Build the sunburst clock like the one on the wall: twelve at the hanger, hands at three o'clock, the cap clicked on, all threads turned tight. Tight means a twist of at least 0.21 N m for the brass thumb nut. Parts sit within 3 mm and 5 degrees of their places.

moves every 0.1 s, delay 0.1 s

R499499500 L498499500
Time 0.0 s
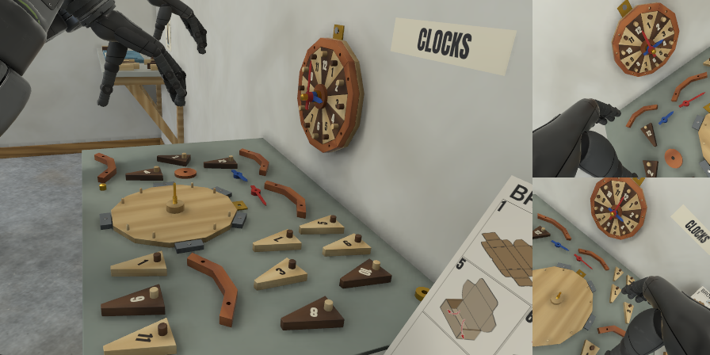C523 R451544425500600500592500539096t515488623i521606624m504606625r487607622l472604602e433525342 L450534516500600500408500461096t515512623i521394624m504394625r487393622l472396602e372518554

B504501498
B514503494
B524506490
B526506489
B517504493
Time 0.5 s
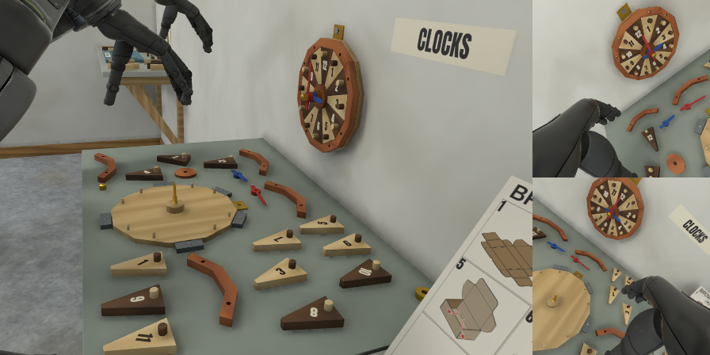C523 R455544426500600500593500537096t515488623i521606624m504606625r487607622l472604602e436525344 L455534517500600500407500463096t515512623i521394624m504394625r487393622l472396602e378518557

R499499501
hold
hold
L498498499
hold
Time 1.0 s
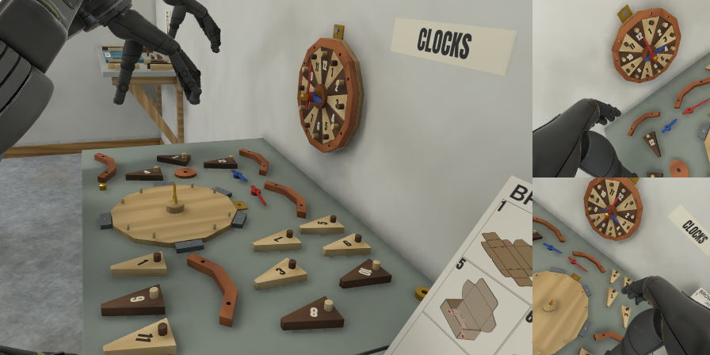C523 R457543427500600500593500537096t515488623i521606624m504606625r487607622l472604602e438525345 L458534518500600500407500464096t515512623i521394624m504394625r487393622l472396602e382517559

hold
hold
hold
hold
hold
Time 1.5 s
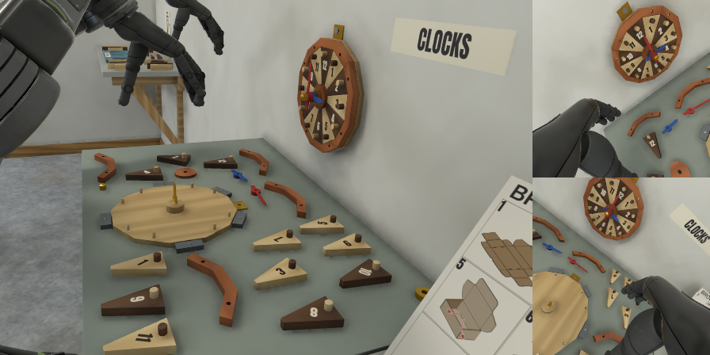C523 R459544428500600500593500536096t515488623i521606624m504606625r487607622l472604602e438525345 L459535518500600500407500463096t515512623i521394624m504394625r487393622l472396602e383518559

hold
Ri501500500r500495501 L500500501
Rm501500500r500472499l501485506
Ri502500500m502500500r501440477l505454502
Rr502441452l507436478
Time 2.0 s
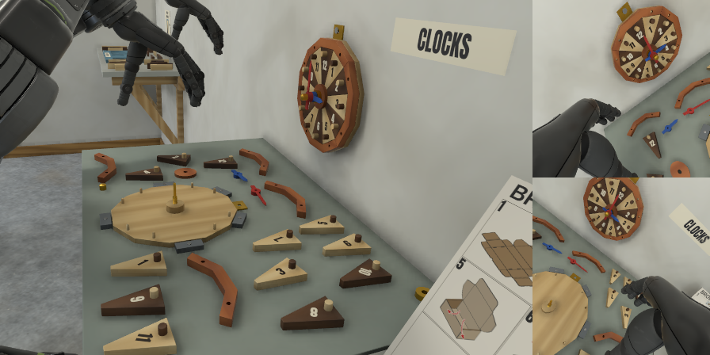C523 R459544428500600500593500536096t515488623i522605624m504606625r487589622l472596606e438525345 L459535518500600500407500463096t515512623i521394624m504394625r487393622l472396602e383518559

Rr504465447l506452454
Rr503491467
Rr500500488l501499477
Rl500501492
Rr500500498l500501497
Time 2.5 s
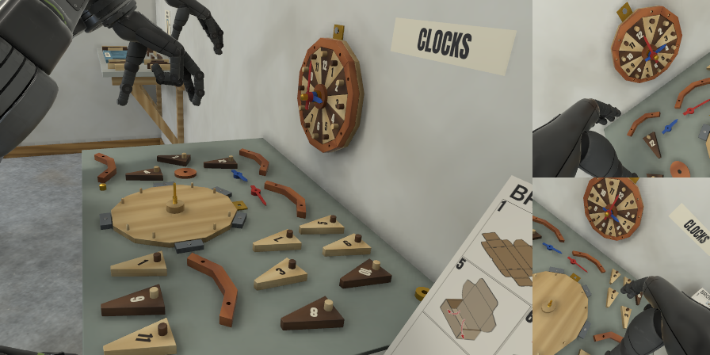C523 R458544428500600500593500536096t515488623i523606624m506606625r490540568l479538562e438525345 L459535518500600500407500463096t515512623i521394624m504394625r487393622l472396602e383518559

Li501500500r500505501
Rr500500499 Lm501500500r500528499l501515506
Li502500500m502500500r501560478l505546502
Lr502559452l507564478
Lr503536447l506548454
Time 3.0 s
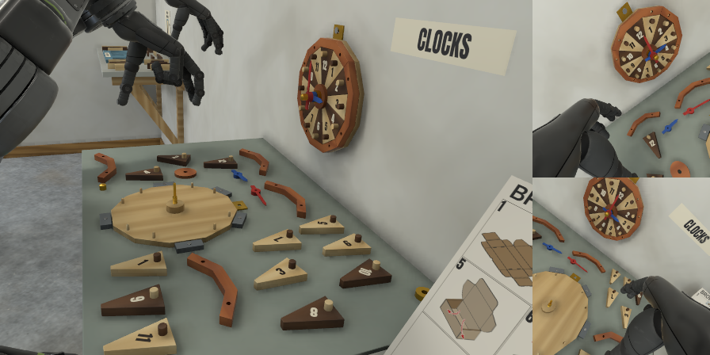C523 R458544428500600500593500536096t515488623i523606624m506606625r490540566l478539560e438525345 L459535518500600500407500463096t515512623i523395624m505394625r486439612l474427609e383518559

Lr502509465l503521458
Ll500500478
Ll501500495
Ll501500498
L499500499499500500500l501500498
L499501496497501500500l500499497
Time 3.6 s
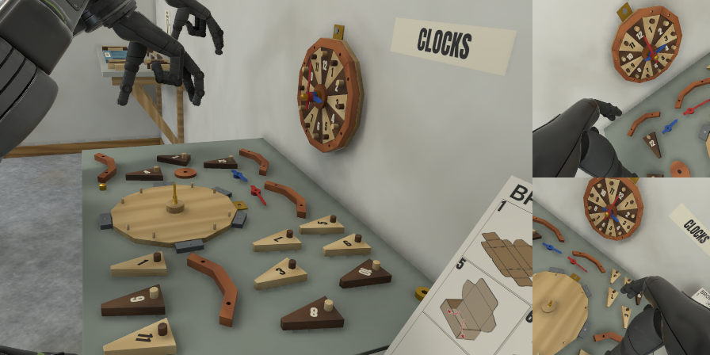C523 R458544428500600500593500536096t515488623i523606624m506606625r490540566l478539560e438525345 L459535518500600500407500463096t515512623i523394624m506394625r490460566l479462562e383518559

L499502493494501500500l500500499
L498503490491502501500l500500499e499502502
L498505486489502501500e498503503
L498505483486502501500e498505504
L497505479482502502500e498507505
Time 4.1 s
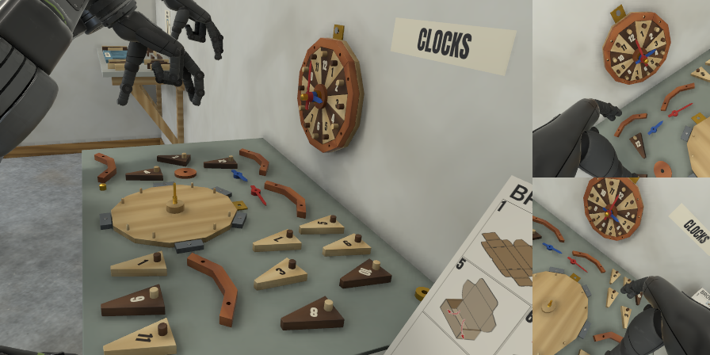C523 R458544428500600500593500536096t515488623i523606624m506606625r490540566l478539560e438525345 L459537513499599487406494466096t515512623i523394624m506394625r490460566l478461560e383519560

L497503476479502502500e498507505
L496501474476501503500e497508506
L495498472474501504500e498510506
L493494470470500505500e497511507
L492489469467499506500e498513507
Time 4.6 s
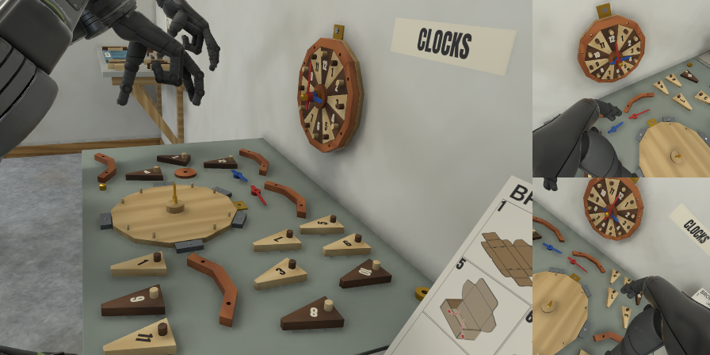C523 R458544428500600500593500536096t515488623i523606624m506606625r490540566l478539560e438525345 L458537498493586450406477474096t515512623i523394624m506394625r490460566l478461560e382523562

L492483470464498507500e496513508
L493477472462497509500e497513507
L494471477460496511500e495514508
L496464483457494513500e493515509
L498459491455493515500e493517510
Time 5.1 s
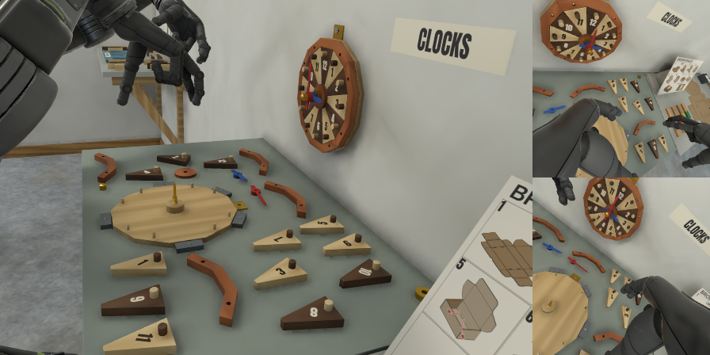C523 R458544428500600500593500536096t515488623i523606624m506606625r490540566l478539560e438525345 L455525483487537408412452493096t515512623i523394624m506394625r490460566l478461560e380529566

L502455500453492518500e493517509
L506453510452492521500e493516508
L511454522451491523500e492516508
L517457533449490526500e491516508
L523467538449489530500e492515507
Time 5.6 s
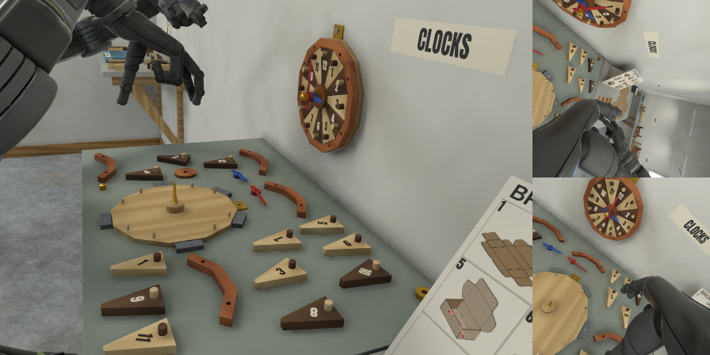C523 R458544428500600500593500536096t515488623i523606624m506606625r490540566l478539560e438525345 L459499487504455411432434531096t515512623i523394624m506394625r490460566l478461560e376536570

L527481527452490533500e497508503
R499499500 L529500507458492535500
L527515488464494535500
L524526482468494535500
L521535484468492536500
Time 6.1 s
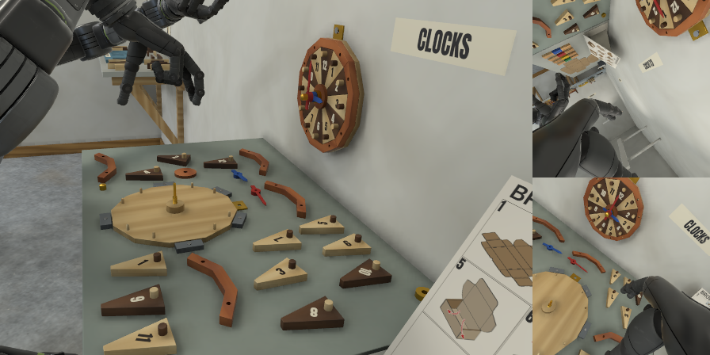C523 R458544428500600500593500536096t515488623i523606624m506606625r490540566l478539560e438525345 L475496495553423464462441571096t515512623i523394624m506394625r490460566l478461560e376540571

L517543488468490536500e509489493
L512550491469488535500e511489491
L506554495470486533500e509488492
L499558499471484532500e509488491
L493560504473481530500e509487492
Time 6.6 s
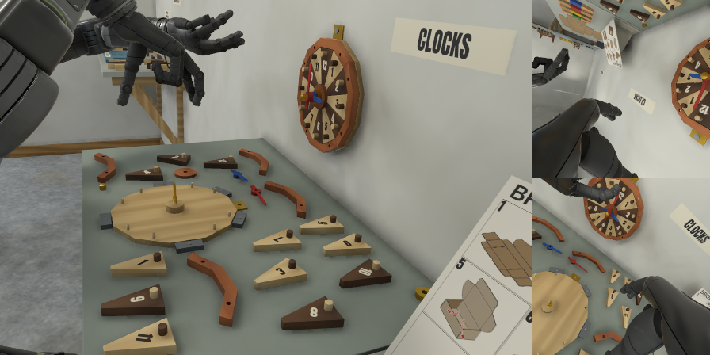C523 R459544428500600500593500536096t515488623i523606624m506606625r490540566l478539560e438525345 L484522492592463512475468591096t515512623i523394624m506394625r490460566l478461560e382535567

L487562510474478529500e509490492
Re500501500 L485562525474474529500e504494496
L487550543474472528500
L490540555475474526500
L490528555476478524500e482510515
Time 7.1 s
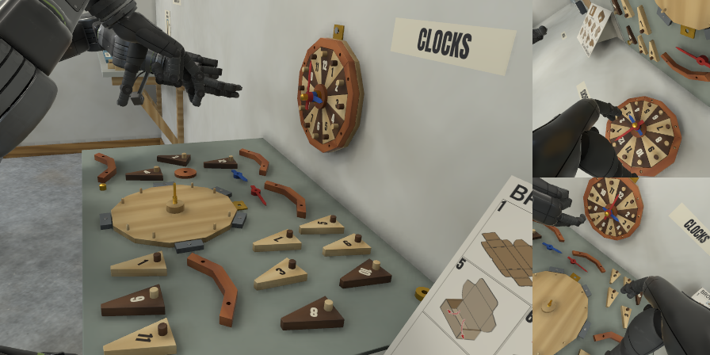C523 R459544427500600500593500536096t515488623i523606624m506606625r490540566l478539560e438525345 L478553506581523553447491584096t515512623i523394624m506394625r490460566l478461560e384532564

L487525549477482522500e482513514
L484523541478484521500e483514513
L481521534478485520500
L479519528478486519500
L478515523479488517500
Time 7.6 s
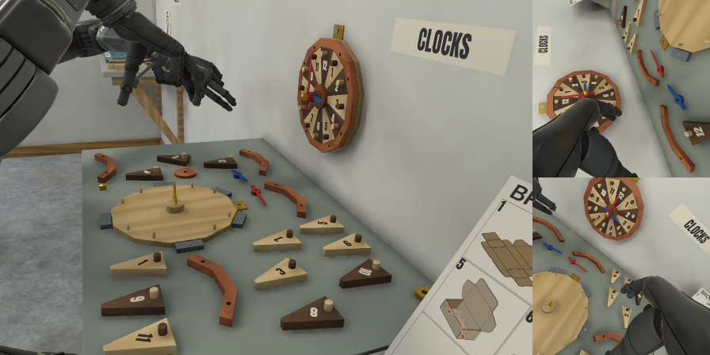C523 R458544428500600500593500536096t515488623i523606624m506606625r490540566l478539560e438525345 L470568527547570554426497568096t515512623i523394624m506394625r490460566l478461560e375537571

L478512518479490515500
L478508514480491514500
L479506511481492513500e486510507
L481503508483494512500
L482502507484495511500
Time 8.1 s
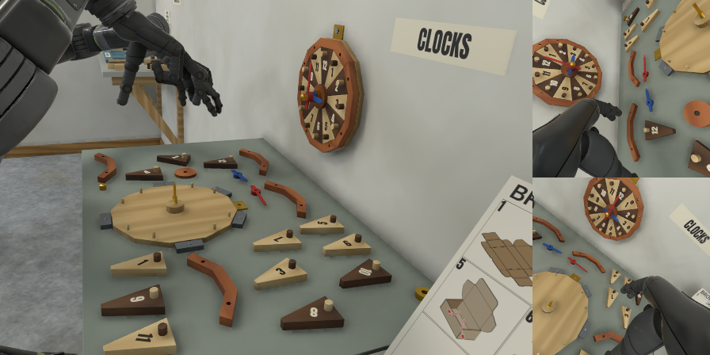C523 R458544428500600500593500536096t515488623i523606624m506606625r490540566l478539560e438525345 L458574534519593531417499555096t515512623i523394624m506394625r490460566l478461560e366541575

L483499505485495509500
L485498504487496507500
L487497502488497506500
L489497502490497505500
L491497501492498504500
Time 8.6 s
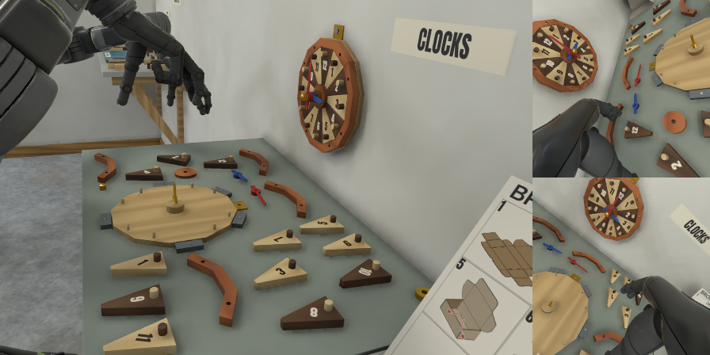C523 R458544428500600500593500536096t515488623i523606624m506606625r490540566l478539560e438525345 L450574535504600508413500550096t515512623i523394624m506394625r490460566l478461560e361544578

L493497501494499503500
L495497500496499502500
hold
L498498500499500501500
hold
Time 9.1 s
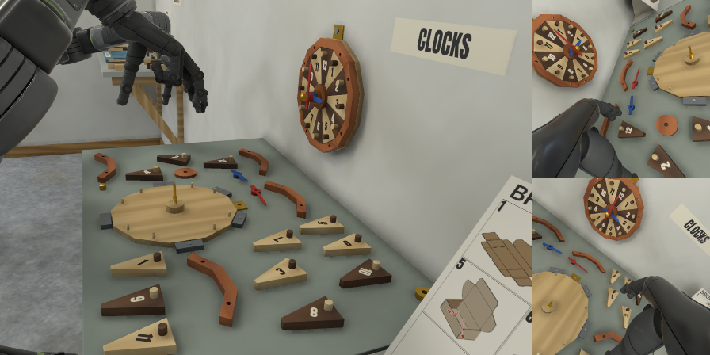C523 R458544428500600500593500536096t515488623i523606624m506606625r490540566l478539560e438525345 L448573536500600500412500548096t515512623i523394624m506394625r490460566l478461560e359545578

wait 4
L499498499
hold
hold
hold
R502505497t500503501i501494501m500497500 L506503501500496500500t500497501i501506501m500503500
R506513493t500508501i501489501m500492500 L515508502500492500500t500492501i501511501m500508500
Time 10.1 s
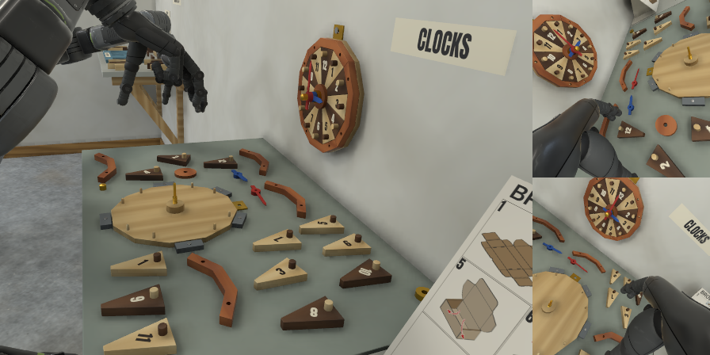C523 R458544428500600500593500536096t515488623i523606624m506606625r490540566l478539560e438525345 L448573536500600500412500548096t515512623i523394624m506394625r490460566l478461560e359544578

R514528484500499500500t500512501i500486501m500488500 L533518505500484500500t500488501i500514501m500512500
R522541477500498500500t500511500i500488500m500488500 L549526507500477500500t500489500i500512500m500512500
R526551473500497500500t500512500i500489500m500488500 L558531508500473500500t500488500i500512500m500512500
R528554472t500512500i500489500m500488500 L561532508501471499500t500488500i500511500m500512500e546505479
R527553472500498499500t500514500i500488500m501488500 L561533508501471499500t500486500i500512500m500512500e548504474
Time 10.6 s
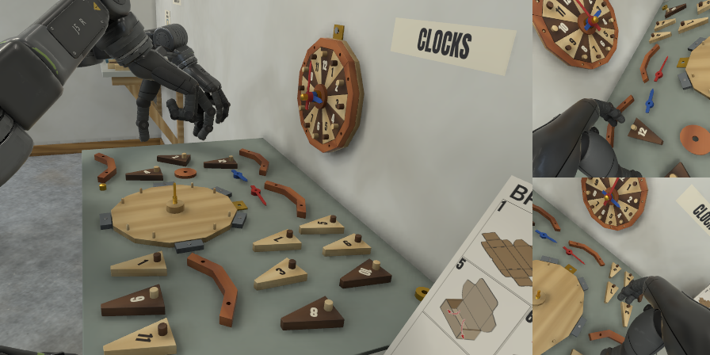C523 R466560420499600500592501539073t515502624i524588625m506592625r490540566l478539560e434537336 L466583539499600499402499521073t515498624i524413625m506409625r490460566l478461560e371546574

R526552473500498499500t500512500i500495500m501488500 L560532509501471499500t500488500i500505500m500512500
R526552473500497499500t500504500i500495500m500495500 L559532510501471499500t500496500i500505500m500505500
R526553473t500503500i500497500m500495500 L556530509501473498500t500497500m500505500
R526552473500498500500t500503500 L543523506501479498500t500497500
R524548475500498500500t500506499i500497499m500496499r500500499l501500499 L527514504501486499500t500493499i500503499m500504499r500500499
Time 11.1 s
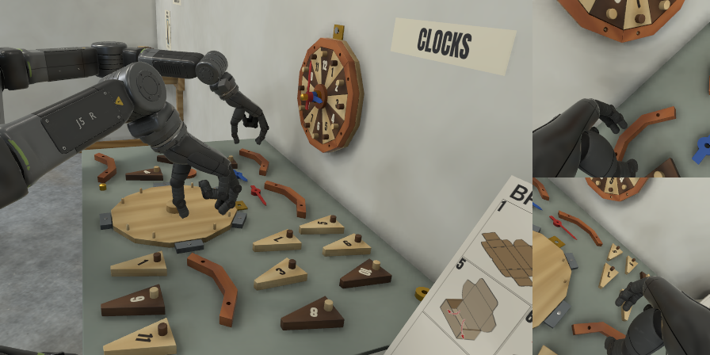C523 R480587406500600500591500542047t515515624i524576626m506578625r490540566l478539560e423548326 L496599543499600500404499473047t515485624i524424626m506422625r490460566l478461560e396551558

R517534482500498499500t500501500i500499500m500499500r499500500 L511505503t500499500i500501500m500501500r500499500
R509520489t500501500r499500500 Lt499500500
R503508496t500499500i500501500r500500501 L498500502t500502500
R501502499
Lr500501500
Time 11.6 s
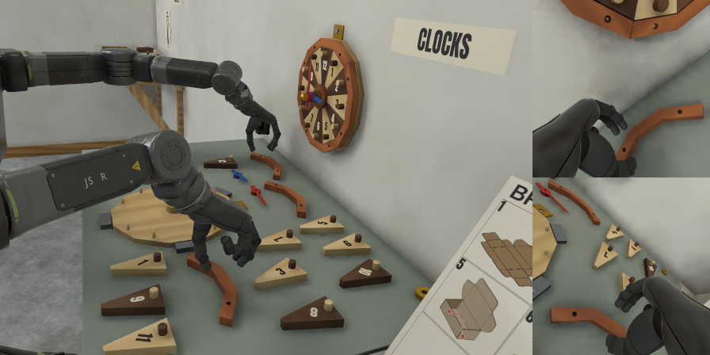C523 R489603398500600500589500545041t515519624i524574625m506575625r490540566l479539559e419551324 L503603544500600501408500461041t515481624i524425626m506425625r490459566l478461560e402553550

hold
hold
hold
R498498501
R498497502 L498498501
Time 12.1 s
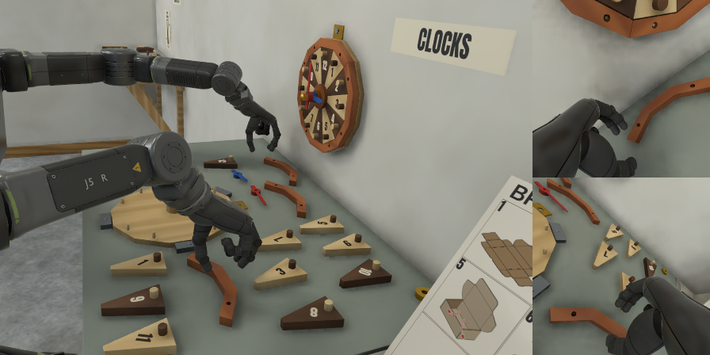C523 R489603398500600500589500545041t515519624i524575625m506575625r490540566l479539559e419551324 L503603544500600501408500461042t515482624i524425626m506425625r490460566l478461560e402553550

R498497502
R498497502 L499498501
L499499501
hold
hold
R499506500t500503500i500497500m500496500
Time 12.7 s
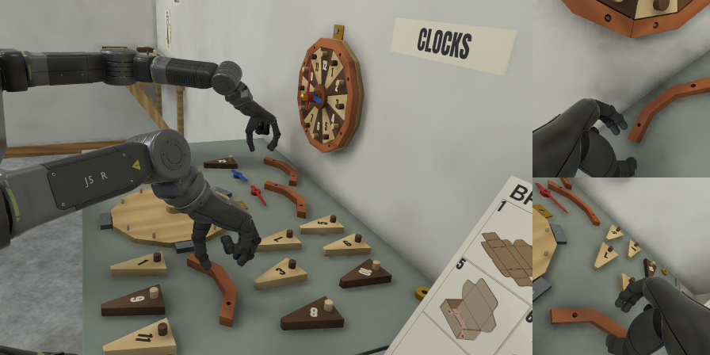C523 R489603398500600500589500545041t515519624i524575625m506575625r490540566l479539559e420551324 L503603544500600501408500461042t515482624i524425626m506425625r490460566l478461560e402553550

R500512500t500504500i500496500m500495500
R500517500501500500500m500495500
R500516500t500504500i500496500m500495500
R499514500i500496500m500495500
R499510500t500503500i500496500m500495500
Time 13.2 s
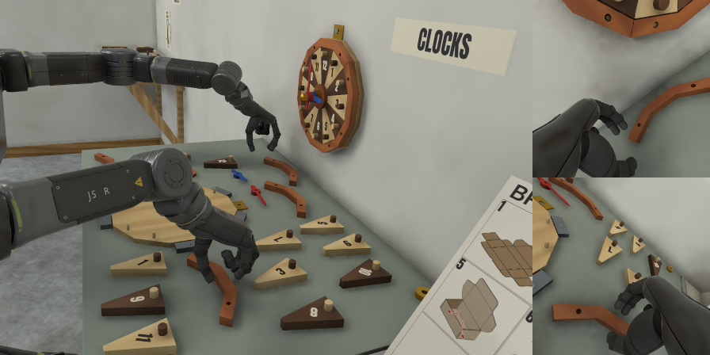C523 R489609398500600501589500545033t515523624i524571625m506570625r490540566l479539559e420552324 L503603544500600501408500461042t515482624i524425626m506425625r490460566l478461560e402553550

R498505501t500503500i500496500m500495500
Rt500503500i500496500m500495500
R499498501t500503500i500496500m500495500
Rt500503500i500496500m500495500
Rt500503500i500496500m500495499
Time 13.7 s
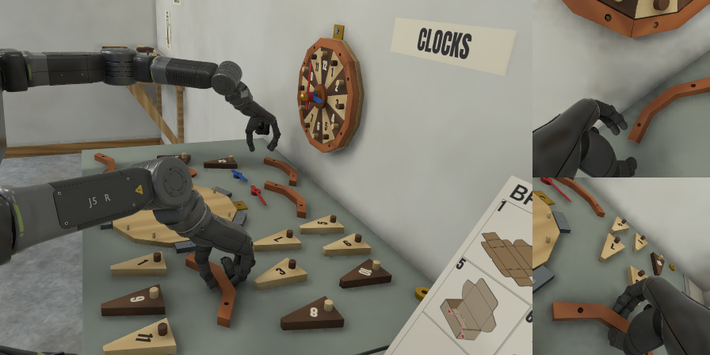C523 R489612398500600501589500545020t515527624i524564625m506561626r490540566l479539559e420552324 L503603544500600501408500461042t515482624i524425626m506425625r490460566l478461560e402553550

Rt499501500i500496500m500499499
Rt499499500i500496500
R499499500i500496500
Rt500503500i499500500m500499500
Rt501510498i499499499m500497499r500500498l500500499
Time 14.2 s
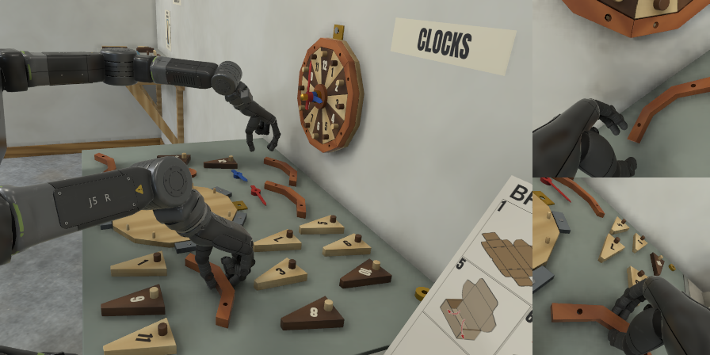C523 R489612398500600501589500545018t515526624i524559625m506560625r490540566l479539559e420552324 L503603544500600501408500461042t515482624i524425626m506425625r490460566l478461560e402553550

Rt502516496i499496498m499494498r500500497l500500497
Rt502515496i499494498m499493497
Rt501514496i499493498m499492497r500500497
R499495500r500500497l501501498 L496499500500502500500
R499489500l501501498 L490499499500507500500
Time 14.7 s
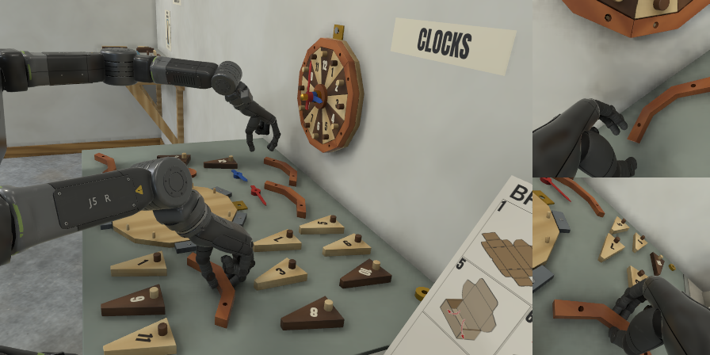C523 R489612398500600501589500545015t515530624i523560625m506559625r490540563l479539557e420552324 L503603544500600501408500461042t515482624i524425626m506425625r490460566l478461560e402553550

R497479502500497500500m500493497r500500497l501501498 L478499496499518500500e479499523
R492469506500491500500r500500497l500500498 L463499492499532500500e465501535
R485469512500480500500 L451498490499542500500
R475480519499468500500r500501497l500500498 L445499488500547500500
R469492524500458500500 L445498487500548500500
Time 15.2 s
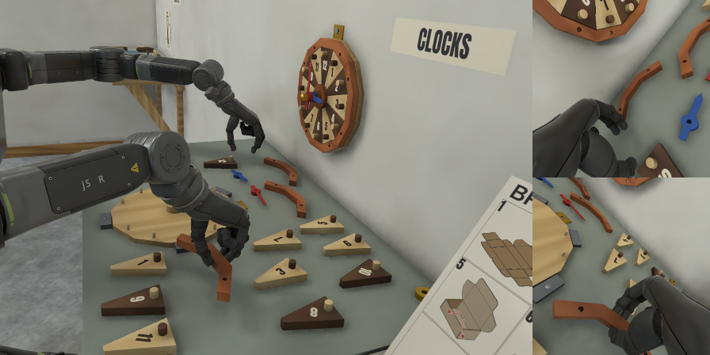C523 R485601401500600500580500560015t515529624i523559625m506559625r490540559l479540553e419551323 L487603541500600500400500507042t515482624i524425626m506425625r490460566l478461560e390553563

R465498527500453500500 L446499486499549500500
R465499527500452500500t500514496r499501499l500501499e514496506 L447498487499549500500
R464500527500451500500 L445499487499549501500
R465499527501451500500 L444499487499549501500e485505507
R464500527500451501500r500502499l500501499 L445499487499549501500e489504505
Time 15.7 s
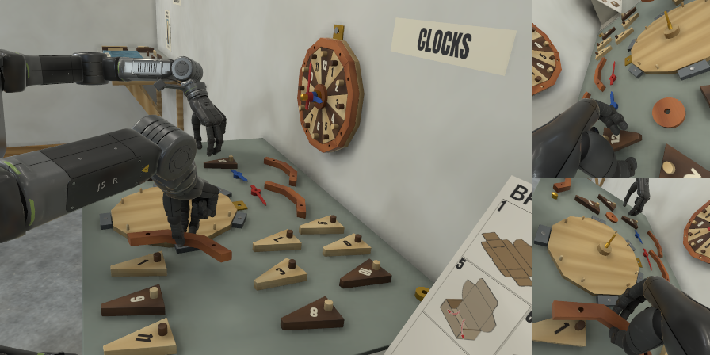C523 R470600413501600500520500598015t515529624i523559625m506559625r490541557l478541552e422550326 L464603535501600501431500572042t515482624i524425626m506425625r490460566l478461560e374559572

R465499527500451501500 L445498487499549500500e493504503
R464499527500451500500 L445499486499550501500e494503502
R465499527500452500500 L445499487500549501500
R464499527500452500500 L445499487500549501500
R464499527500452500500e537498547 L444498486500549501500
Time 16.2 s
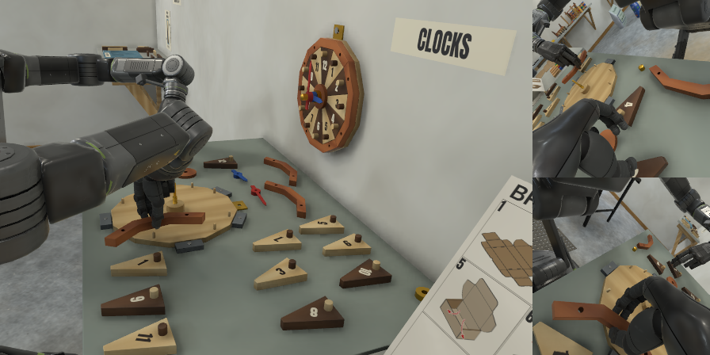C523 R451600427500600500434500575015t515529624i523559625m506559625r490543556l478542551e438549339 L434603527501600500516499599042t515482624i524425626m506425625r490460566l478461560e369561574

R465499526500452500500e534497550 L445498487500549501500
R465499526500452500500e532497556 L445499487500549501500
R465499527500452500500e529499562 L447499487500548501500
R466500526500454500500e524500564 L455500489500540501500e503493500
R469499523500458501500e518500562 L469499493500527501500e503489500
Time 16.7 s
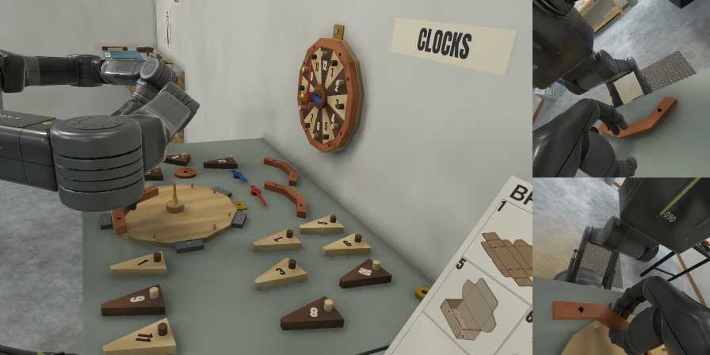C523 R434600441500600500400500501015t515529624i523559625m506559625r490543556l478542551e455549365 L408603521501600500583499556042t515482624i524425626m506425625r490460566l478461560e369561574

R476501517500469501500e511500547 L483498496500514501500
R486505510500482500500e505502529 L493499498500506501500
R494506503500493500500
hold
L499499498
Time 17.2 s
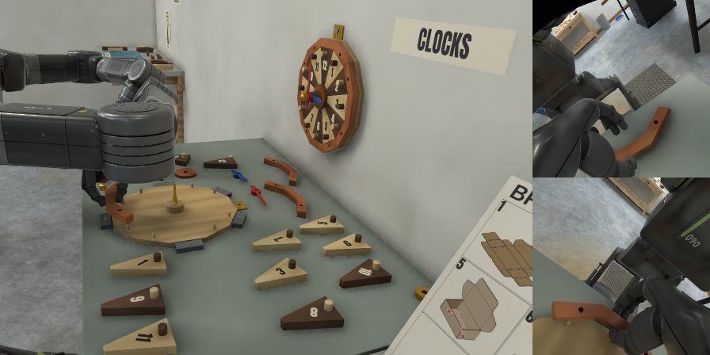C523 R425602447500600500407499463015t515529624i523559625m506559625r490543556l478542551e460549385 L402603520500600500592500539042t515482624i524425626m506425625r490460566l478461560e369558575

hold
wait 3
R500500499 L500499499
R500500498 L500499498
R500500498
hold
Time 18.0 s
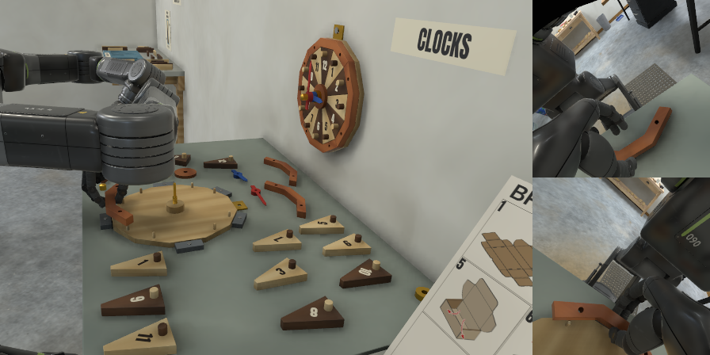C523 R426602447499600500407499464015t515529624i523559625m506559625r490543556l478542551e460550385 L402603519500600500592500539042t515482624i524425626m506425625r490460566l478461560e369558575

hold
R500501500500498500500
R502503500500497500500
R504504501
R505504501
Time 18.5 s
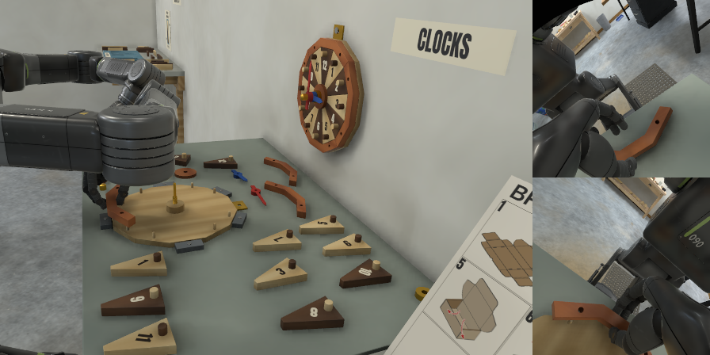C523 R426603447499600499408499461015t515529624i523559625m506559625r490543556l478542551e460550386 L402603519500600500592500539042t515482624i524425626m506425625r490460566l478461560e369558574

R503505501
R502505500
R501505500
R501504500
R500505500
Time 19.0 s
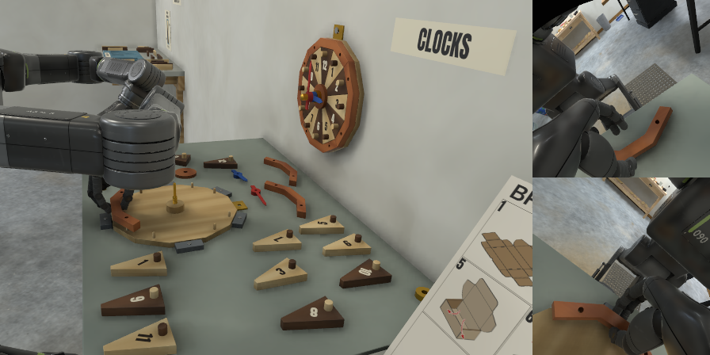C523 R428606448499600499408499461015t515529624i523559625m506559625r490543556l478542551e460552386 L402603519500600500592500539042t515482624i524425626m506425625r490460566l478461560e370558574

R499505500
R499505499
R499505499
hold
hold
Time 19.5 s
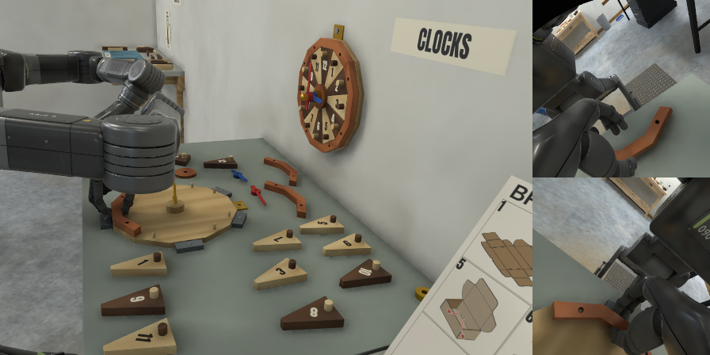C523 R428609448499600499408499461015t515529624i523559625m506559625r490543556l478542551e460553386 L402603519500600500592500539042t515482624i524425626m506425625r490460566l478461560e369558574

hold
L500506499t500498501i500503500m500503500
L501513499t500496501i500506500m500505500
L501517499t500496500
L501516499t500495500i500506500m501505500
L499513499t500495500i500506500m501505500
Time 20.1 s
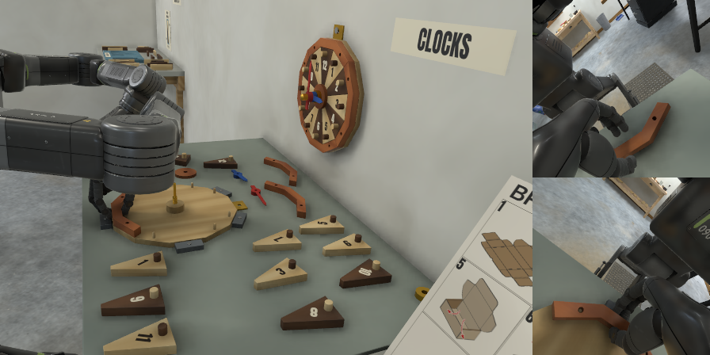C523 R428609448499600500408499461015t515529624i523559625m506559625r490543556l478542551e460554386 L403607519500600500592500539034t515479625i524430626m506429625r490460566l478461560e370561574

L499510499i500506500m500505500
Lt500495500i500506500m500505500
Lt500495500i500506500m500505500
L500499499t500495500i500506500m500505500
Lt500495500i500506500m500505500
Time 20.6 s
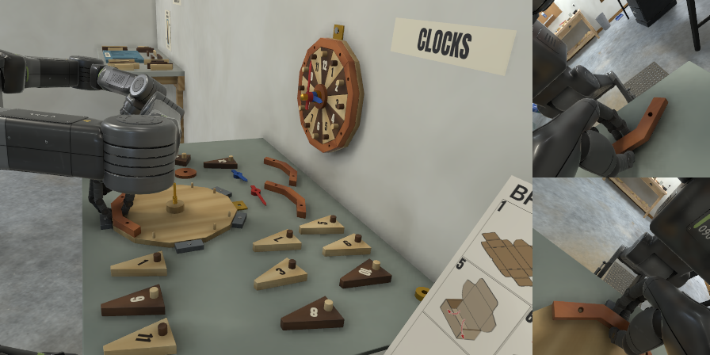C523 R428609448499600500408499461015t515529624i523559625m506559625r490543556l478542551e460554386 L402612519500600500592500539020t515472625i524439626m506436625r490460566l478461560e369563574

Lt500500499i500501500m500505500
Rt500507498i500497499m500496498 L499495499t500495499i499504499m500501500
Rt501500500i500499500m500499500 L499487499t501489497i499506498m500503498r500499498l500499499
Rt500499500i500501500m500501500 L504480496500496500500t501483496i498508497m499504497r500500497l501500497
Rt500499500i500502500m500502500 L511477491500488500500t502483495i498509497m499507497l501499497
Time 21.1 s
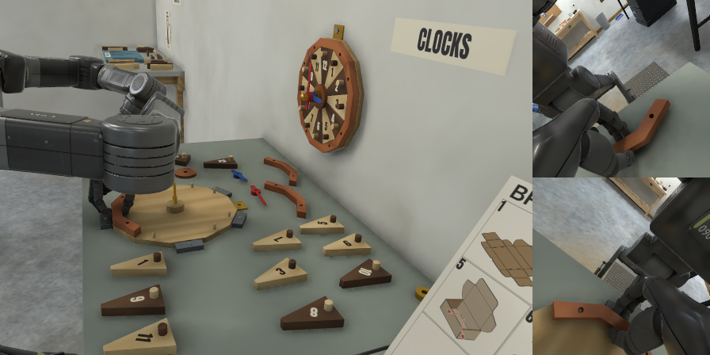C523 R428609448499600499408499461016t515529624i523559625m506559625r490543556l478542551e460554386 L402610519500600500592500539016t515471625i524441626m507440626r490460566l478461559e370562574

R500497499t500499500i500503500m500503500 L523481483500476500500m499507497r500500497e510490497
R499494499t500498500i500503500m500503500 L534489476500464500500r500500497l501499498
R499486499t500492500i500510500m500511500r500498503l500498503 L541496470500456500500r500500497l500500498
R499475499t500490500i500512500m500513500r500497504l500499503e500485500 L544498467500452500500
R502466500500502500500t500493500r500499505l501498506e499480500 L544498467500452499500r500500497l500500498
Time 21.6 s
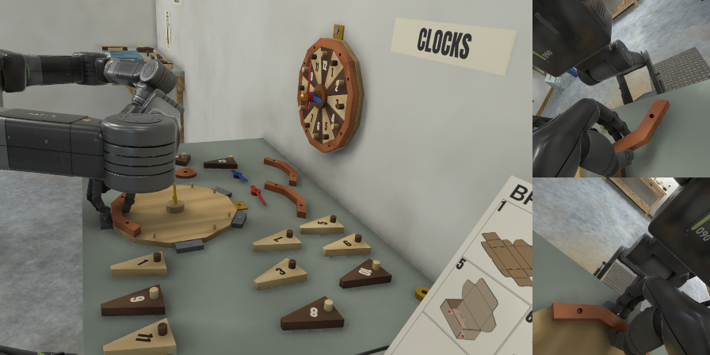C523 R428607448499600500408499461024t515525624i523564625m506564625r490543556l478542551e460553386 L415603510500600500565500576015t515470624i524441626m506440625r490460561l479460555e374559572

R505461502500506500500r500499503l500500504e499480496 L544498468500452499500
R516467506500517500500i500502500e498485491 L544499468500452499500
R531481512500531500500r500500502l500500502e497491484 L543500469500453499500r500499498l500499498
R544492517500543500500r500500502e496495480 L537498473500461499500
R549498518500548500500t500501500r500500502 L525498481499473499500
